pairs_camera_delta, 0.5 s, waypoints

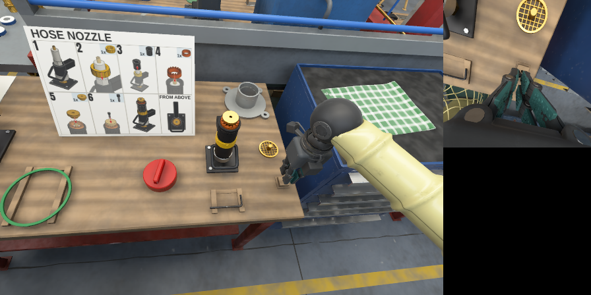R 188 73 594, -11 53 84, 99 -3 14, 8. Camera 599, 11 -54 -84

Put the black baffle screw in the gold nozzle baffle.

position x=-104 y=-118 z=-104 rotation rx=+1.2 ry=-5.9 rz=-9.5 grip=-8
